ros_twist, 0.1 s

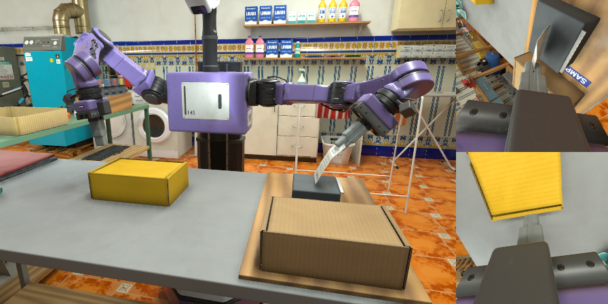R 549 -185 958, -1 14 -99, 100 3 0, 0. L 548 476 988, 21 -68 -70, -1 72 -70, 0. Base. Camera 1299 374 1166, -94 -22 -27, -23 97 0

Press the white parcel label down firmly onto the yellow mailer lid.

right_twist: {linear: {x: 0.000, y: 0.000, z: 0.000}, angular: {x: 0.00, y: 0.00, z: 0.00}}
right_gripper: {position: 0.000}
left_twist: {linear: {x: -0.009, y: -0.226, z: 0.009}, angular: {x: -0.07, y: -0.04, z: 0.00}}
left_gripper: {position: 0.000}
cmd_vel: {linear: {x: 0.000, y: 0.000}, angular: {z: 0.00}}
